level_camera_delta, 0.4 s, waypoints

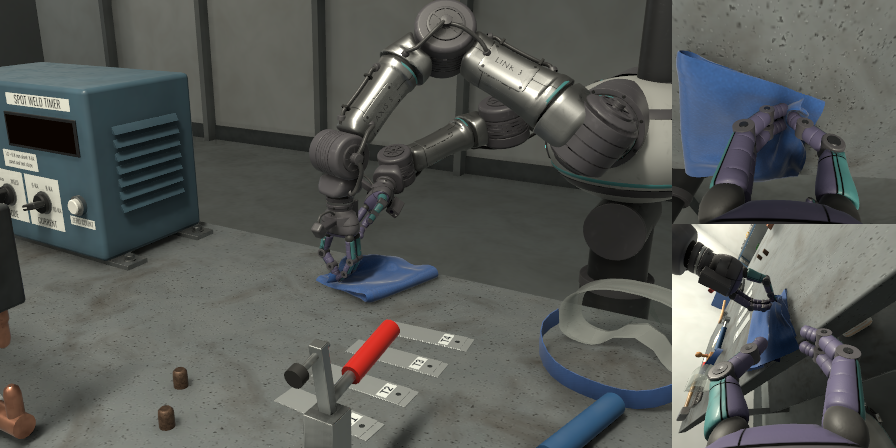R 38 371 1052, -37 33 -87, -52 70 48, 26, tips 0 -19 96, 8 19 97, -8 18 97. L 1 395 921, 0 100 0, -84 0 54, 0, tips 0 8 96, 8 -2 97, -8 -2 96. Camera 1272, -1 33 94, 100 2 0

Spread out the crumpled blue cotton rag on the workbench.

R501500505498501497499t500499500i500500500m500500500 L500501500500500500500t500489494i500507496m500507496
